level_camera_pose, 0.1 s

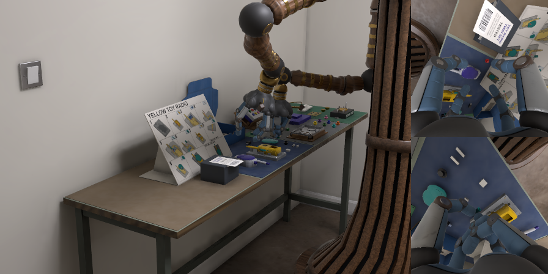R 305 718 2411, -9 100 -1, -56 -5 -83, 2, tips 0 -26 163, -26 0 110, 0 -4 164, 16 0 141. L 164 615 2157, -34 94 9, -72 -20 -67, 80, tips 0 50 179, 50 0 179, 0 -50 179, -50 0 179. Base. Camera 783, 0 28 96, 100 1 0
R576679853491600499444495417002t500500500i500500500m500500500r500500500 L541654789466594509428480433080t500500500i500500500m500500500r500500500 B500500500

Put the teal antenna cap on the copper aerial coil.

R567676853487599499444492417000t500501500i501500503m500497498r505500493 L541654789466594509428480433079t500499500
